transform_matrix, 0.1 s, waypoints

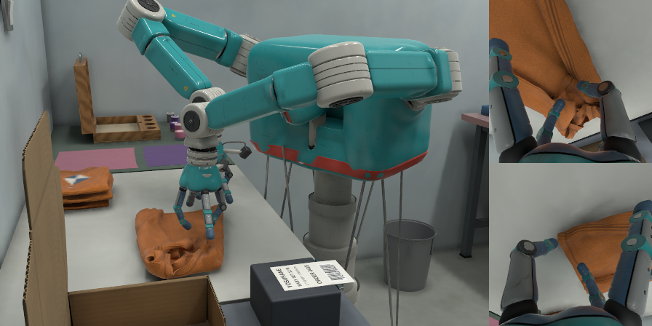R 322 -124 55, 2 -1 -100, 98 -21 2, 44, tips 0 -33 123, 97 0 108, 0 24 123, -96 0 108. L 458 5 56, 8 -1 -100, -89 45 -7, 30, tips 0 22 123, 96 0 109, 0 -22 123, -96 0 109. Base. Camera 1097 796 484, -67 -69 -28, -72 70 0
right matrix: 0.207 0.978 0.017 0.322 0.978 -0.207 -0.011 -0.124 -0.007 0.019 -1.000 0.055; gripper: 0.044; thumb: 0.000 -0.033 0.123; index: 0.097 0.000 0.108; middle: 0.000 0.024 0.123; ring: -0.096 0.000 0.108
left matrix: -0.451 -0.889 0.078 0.458 -0.892 0.452 -0.009 0.005 -0.027 -0.074 -0.997 0.056; gripper: 0.030; thumb: 0.000 0.022 0.123; index: 0.096 0.000 0.109; middle: 0.000 -0.022 0.123; ring: -0.096 0.000 0.109
base: 0.000 0.000 0.000

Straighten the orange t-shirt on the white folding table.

right matrix: 0.167 0.986 -0.008 0.312 0.986 -0.167 0.006 -0.115 0.005 -0.009 -1.000 0.045; gripper: 0.009; thumb: 0.000 -0.014 0.116; index: 0.093 0.000 0.112; middle: 0.000 -0.002 0.110; ring: -0.092 0.000 0.111
left matrix: -0.456 -0.888 0.067 0.455 -0.890 0.457 0.000 0.005 -0.031 -0.059 -0.998 0.053; middle: 0.000 -0.022 0.124; ring: -0.097 0.000 0.108
base: 0.000 0.000 0.001
